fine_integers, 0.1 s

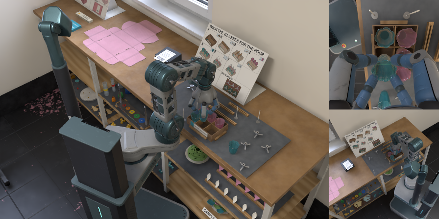R 387 -210 134, 0 0 -100, 39 -92 0, 43, tips 0 -30 157, 31 0 157, 0 31 157, -31 0 157. Base. Camera -783 -666 1385, 62 35 -70, 46 -89 -4
38672,-21002,13440,30776,6269,26,4260,0,-3032,15700,3080,0,15690,0,3128,15739,-3099,0,15708,0,0,0

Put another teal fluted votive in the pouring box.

38675,-21143,12337,30779,6271,42,2759,0,-2263,15429,1956,0,15292,0,1852,15296,-1920,0,15288,-2,1,-2
